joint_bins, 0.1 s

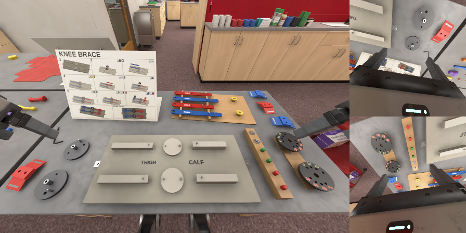R joints 111 100 -82 139 -79 101 -140, 275 -351 207, 22 0 -97, 0 100 0, 110. L joints 144 101 -116 138 -83 106 -139, 280 353 196, 21 0 -98, -1 100 0, 104. Torso joints 336. Base. Head 0 47. Camera 120 0 429, 68 0 -73, 0 -100 0

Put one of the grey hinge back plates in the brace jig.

128 128 128 128 128 128 128 255 117 123 118 120 118 117 130 241 128 128 128 128 128 128
